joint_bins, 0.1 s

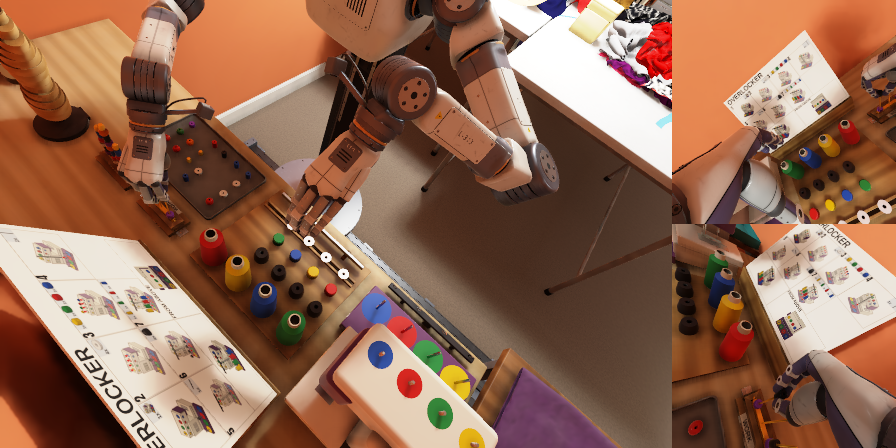R joints 53 17 -60 79 45 -61 11, 630 0 890, 0 0 -100, 77 64 0, 5, tips 15 36 125, 24 56 126, 7 57 125, -10 42 58, -22 41 52. L joints 43 62 -30 126 55 -90 45, 500 290 1073, 0 0 -100, -100 0 0, 96, tips 15 12 123, 21 -106 124, 4 -106 125, -13 -107 122, -28 -104 102. Torso joints 745. Base. Camera 790 448 1550, -50 -19 -85, -65 73 22

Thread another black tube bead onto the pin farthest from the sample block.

128 128 128 128 128 128 128 0 128 128 128 128 128 128 128 128 128 128 128 128 128 128 128 128 128 128 128 128 128 128 255 128 128 128 128 128 128 128 128 128 128 128 128 128 128 128 128 128 128 128
